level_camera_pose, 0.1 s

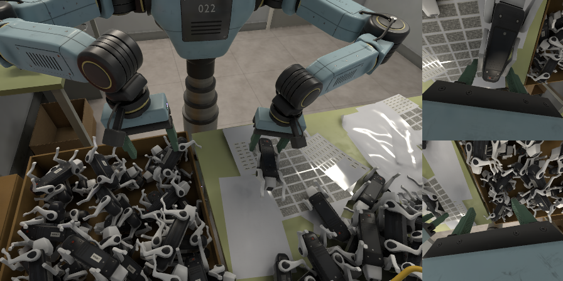R -107 415 321, 15 99 -1, -98 15 -13, 80. L 162 516 408, -12 99 2, -99 -12 4, 60. Camera 634, 3 77 64, 100 -3 0
R473604330515599499402515487080 L541629352488599502401488504060

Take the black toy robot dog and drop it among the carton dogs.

R478605332529596498405529491080 L531622353473596503404473506050
